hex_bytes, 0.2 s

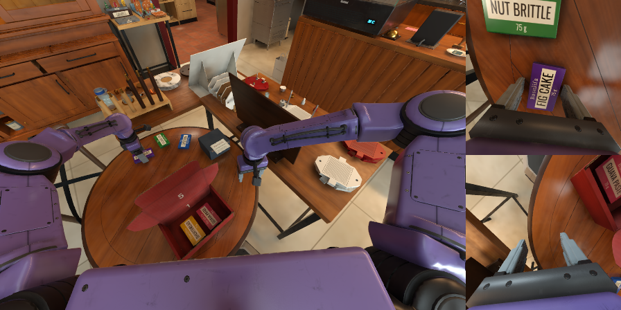R 65 546 283, 0 100 0, -97 0 -23, 66. L -456 643 454, 0 100 0, 53 0 -85, 74. Base. Head -4 55. Camera 657, 0 82 57, 100 0 0

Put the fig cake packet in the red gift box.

8008008008008008004B68007FF804800800800734800800800800800
